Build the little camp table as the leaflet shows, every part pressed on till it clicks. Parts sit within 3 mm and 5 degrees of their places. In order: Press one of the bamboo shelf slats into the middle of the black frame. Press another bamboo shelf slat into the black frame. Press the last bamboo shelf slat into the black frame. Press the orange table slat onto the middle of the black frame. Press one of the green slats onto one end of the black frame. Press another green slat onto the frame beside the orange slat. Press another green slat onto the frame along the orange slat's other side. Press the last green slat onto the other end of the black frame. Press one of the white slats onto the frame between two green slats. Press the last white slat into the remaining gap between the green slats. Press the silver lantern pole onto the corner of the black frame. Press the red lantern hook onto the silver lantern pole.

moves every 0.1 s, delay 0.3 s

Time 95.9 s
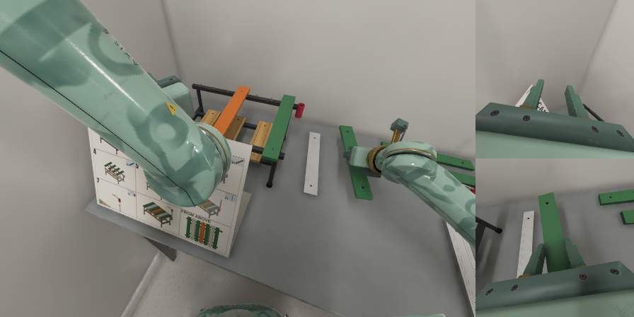C551 R584616344512572568598500483039e616586246 L449542325439500579579500561043e444481280

B509503527
B505501512
hold
hold
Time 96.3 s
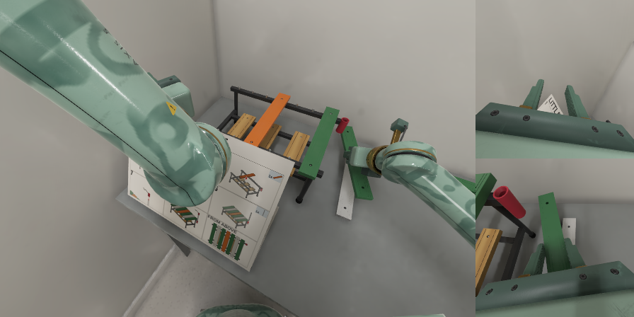C551 R584616344512572568598500483039e616586244 L449542325439500579579500561043e444481279

hold
hold
hold
hold
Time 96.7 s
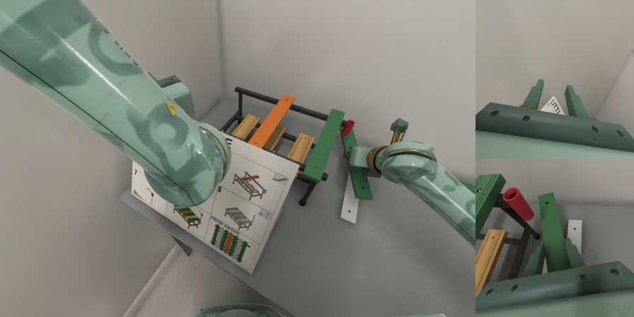C551 R584616344512572568599500483039e616586246 L449542325439499579579500561043e443481280

hold
hold
R501491497500503500500
R504481493500506500500
R506469491500507500500
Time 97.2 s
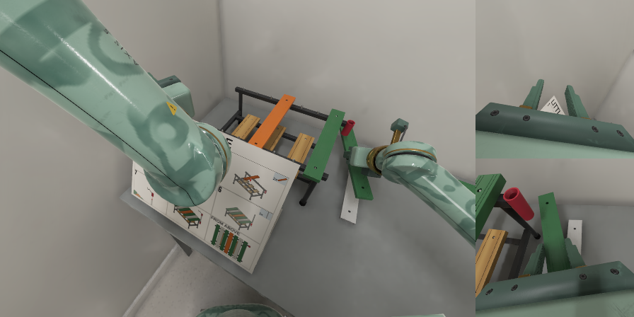C551 R584616344512572568598500483039e616586246 L449542325439499579579500561043e443481280

R506458490500506500500e506489508
R502452493e505487514
R495450498e502486523
R484453506e493491536
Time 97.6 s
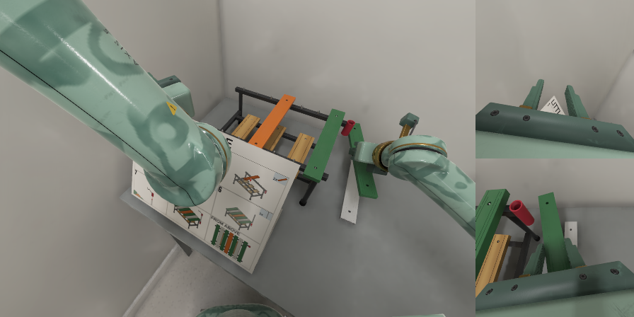C551 R585608342516572568597501476039e617584247 L449542325439499579579500561043e443481280

R473461512500501499500e482496547
R464470516500502500500e471499553
R457478518500503500500e463500552
R454487518500504500500e458500548
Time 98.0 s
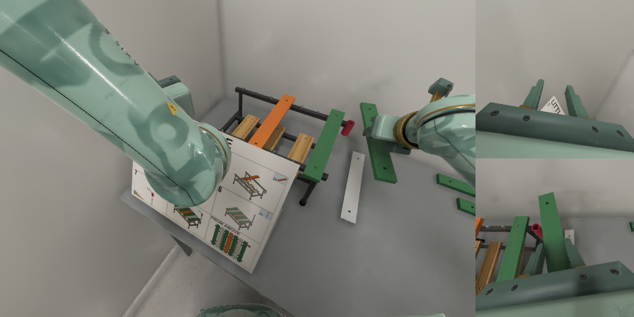C551 R583587342518572567596501473039e617579257 L449542325439499579579500561043e443481280

R452492518500504500500e462493542
R451497518501505500500e469482538
R451500517501505501500e473474535
R451503515500505501500e472472532
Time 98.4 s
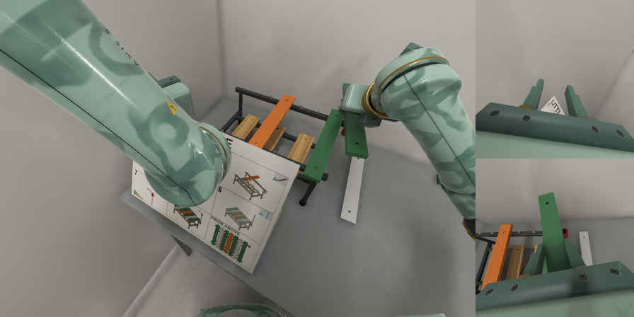C551 R562577351522572565595500468039e598578284 L449542325439500579579500561043e444481280

R452506515500505501500e465477527
R453508515500505501500
R452510515500505501500
R455511514500505501500
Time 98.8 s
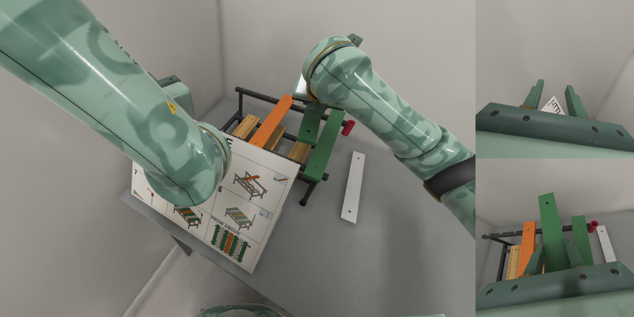C551 R543577357528572564592500461039e588568296 L449542325439500579579500561043e443481280

R460511512500504501500
R467512509500503501500
R476511506500502501500
R486511503500501501500
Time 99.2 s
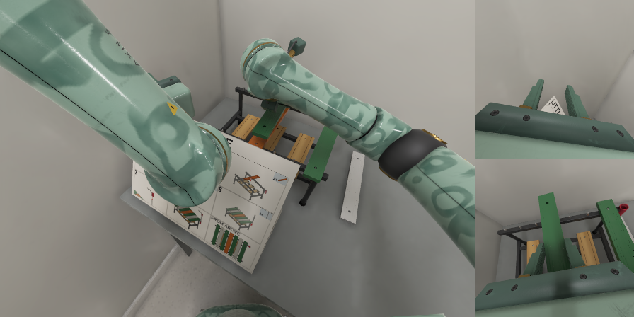C551 R522581365533572562588500453039e568565304 L449542325439500579579500561043e444481280

R495511501
R499509500
R500506500
hold
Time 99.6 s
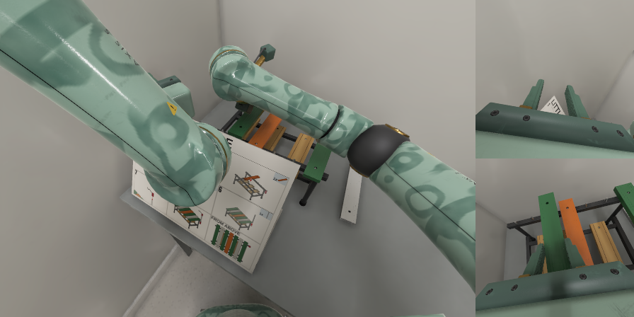C551 R511586368535572560586500450039e556564305 L449542325439500579579500561043e444481280

hold
hold
R500503500500501499500
R500506500
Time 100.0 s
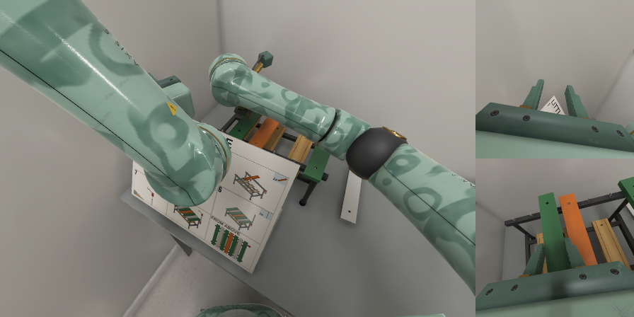C551 R511589368535572560587500450039e556566305 L449542325439500579579500561043e444481280

R500506500
R501505500499500500500
R500506499
R500508499
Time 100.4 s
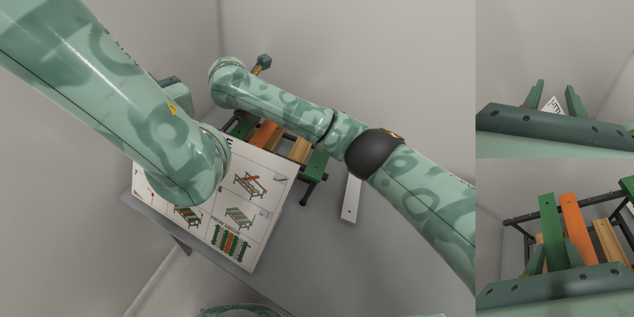C551 R511591368536572560586499449039e555566305 L449542325439500579579500561043e444481280

R500511499
R501512500
R501513499
R501516499
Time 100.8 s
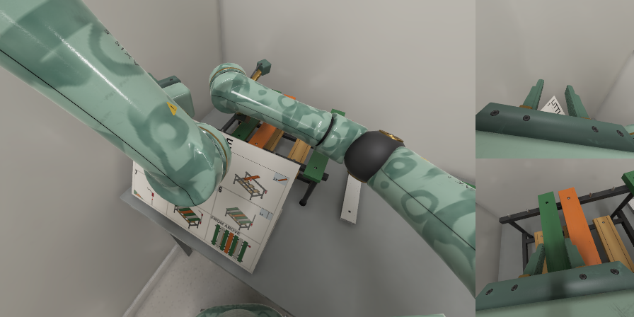C551 R511594368536572560586499449039e556567304 L449542325439500579579500561043e444481280

R501516499
hold
hold
R501510499
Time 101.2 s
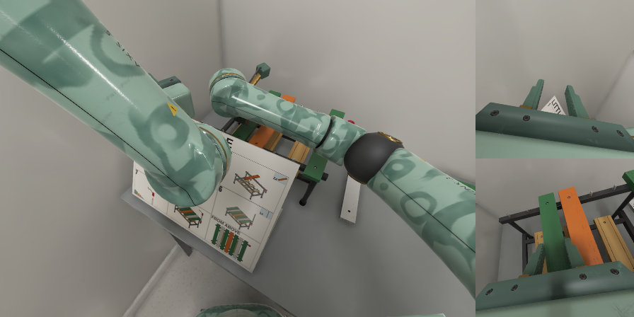C551 R511595369536570562586500449039e556568305 L449542326439499579579500561043e444481281

R501504499
R501500499
R501498499
R501497499
hold
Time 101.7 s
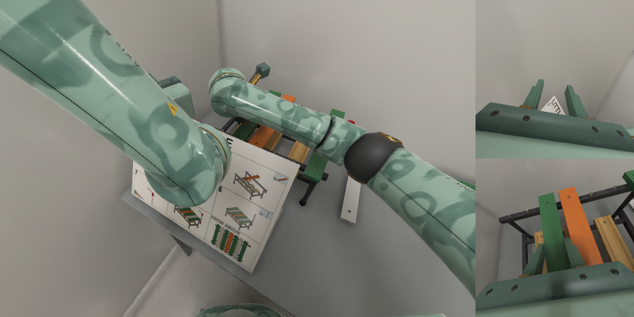C551 R511594369536571561586500450039e556568304 L449542325439500579579500561043e444481280

hold
R501498499
R501499499500501500510
R501500499500501500504
hold
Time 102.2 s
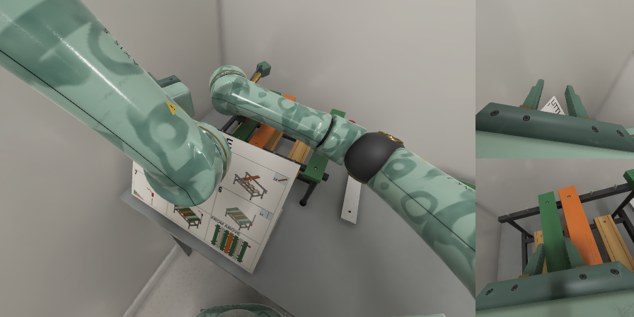C551 R511595368535572560586499450039e556567304 L449542325439500579579500561043e444481279

hold
R500498500
R500495500
R500490500
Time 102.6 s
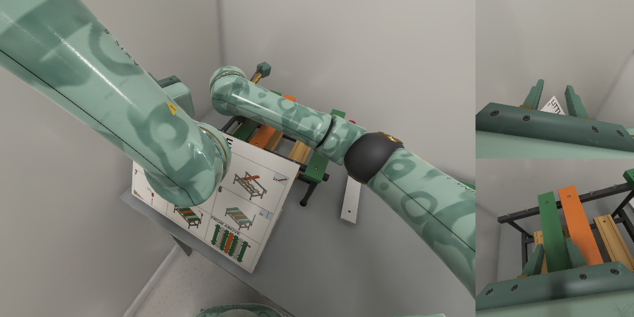C551 R511595368536572560586499449043e556568304 L449542325439499579579500561043e444481280

R500487499
R501487499500500500515
R508489498
R518491497
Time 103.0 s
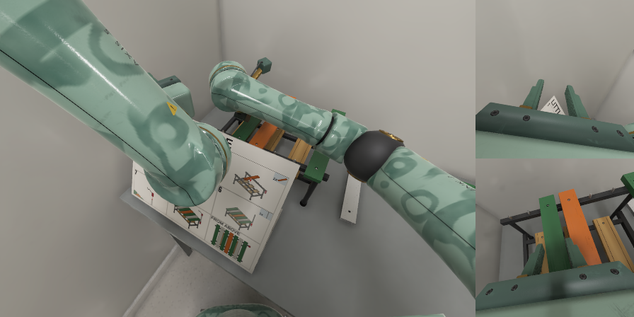C551 R511591368536572560586499449043e555566305 L449542325439500579579500561043e444481280

R531492494499501500500
R542492492499502500500
R549493491500504500500
R552494490500505500500e545495492
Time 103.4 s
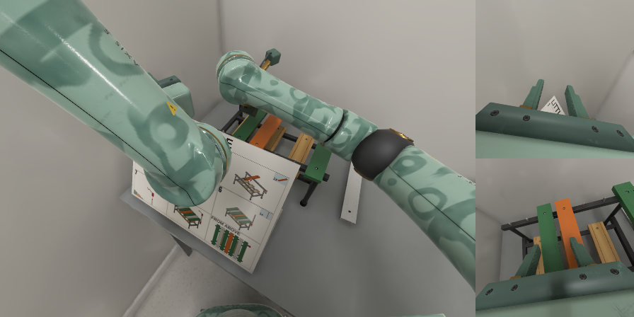C551 R517587367536572559586499449058e559566305 L449542325439500579579500561043e444481280

R553495490500505500500e550480493
R553496489499506500500e549478490
R553498488499507500500e543487485
R553499487499508500500
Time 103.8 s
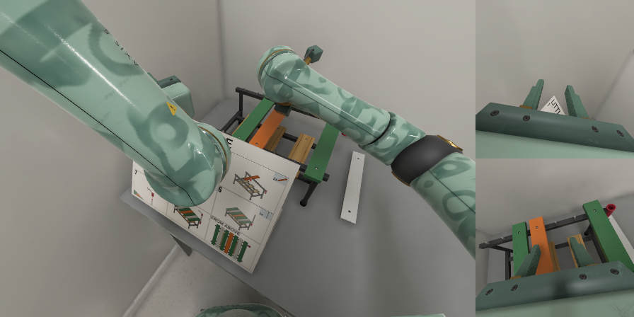C551 R541584363539572557583500444058e582564301 L449542325439499579579500561043e444481280

R553501486499509500500
R553502486500510500500
R553504485500511500500
R552505484499512500500
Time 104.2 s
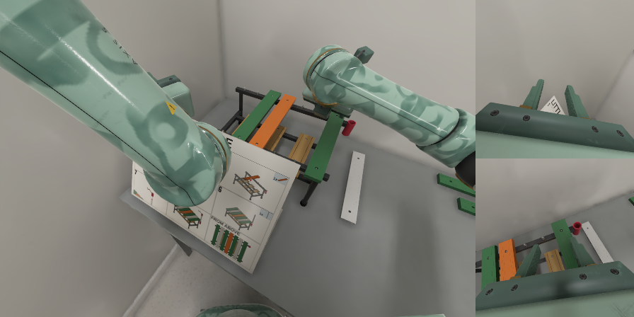C551 R564584357545573552576499435058e600560292 L449542325439500579579500561043e443481280

R551505483500513500500
R550507482500514500500
R550509480500515499500
R549511479500516500500
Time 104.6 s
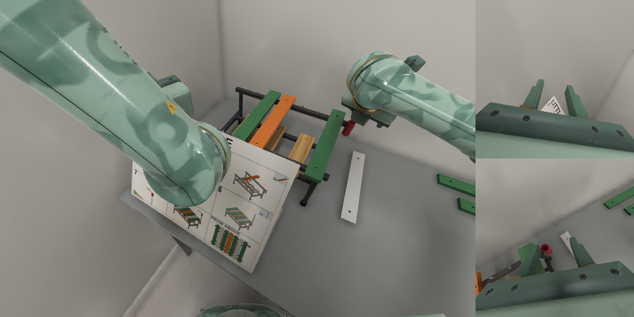C551 R588586350553573543563500422058e613557281 L449542325439500579579500561043e443481280

R549512478500517500500
R548513477500517500500
R547514476500517500500
R546514476499517499500
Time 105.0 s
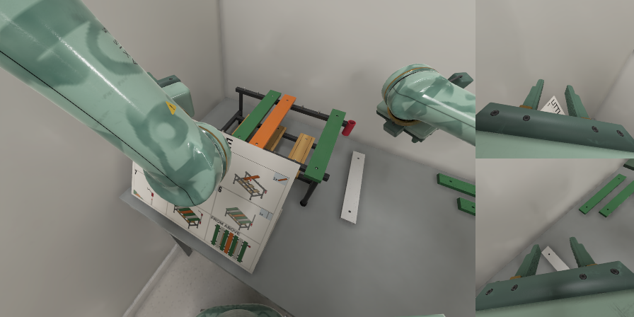C551 R607590342561573531545500411058e620555272 L449542325439500579579500561043e443481280

R546515475499518499500
R545516474500518500500
R544516474501517500500
R543516473500517500500
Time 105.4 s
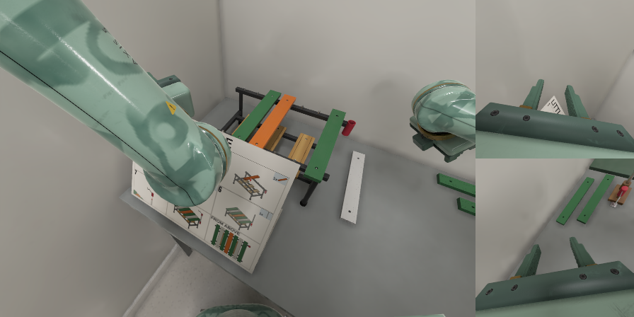C551 R628597332567573514520499402058e626553262 L449542325439500579579500561043e443481280

R543516474500516500500
R543516474500516500500
R543515473500516500500
R542515474500515500500
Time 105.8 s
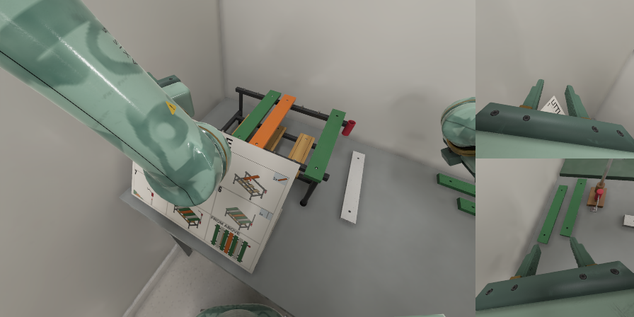C551 R648604320569572495494500400058e629550255 L449542325439500579579500561043e443481280

R543515474500514499500
R543515475500513500500
R540515476500512500500
R537514478500511500500
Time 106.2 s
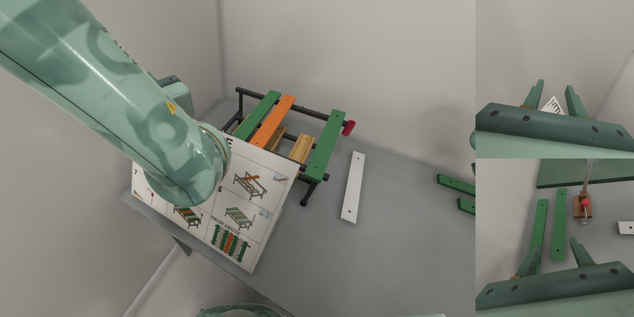C551 R667611308566572479470500405058e631549251 L449542325439500579579500561043e443481280

R530511483500508500500
R523509487501506500500
R514508492
R507508496500501499500
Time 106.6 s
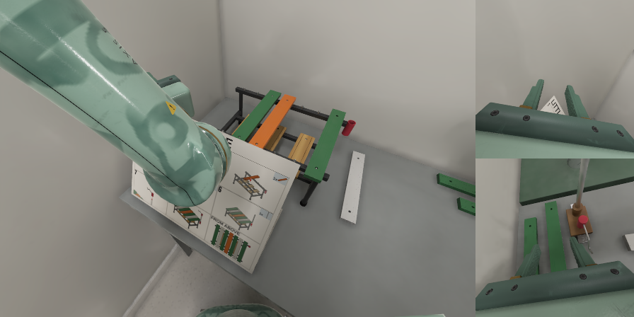C551 R685618297561572467453499412058e630551251 L449542325439500579579500561043e443481280

R503507499
R500505500500500500500
hold
hold
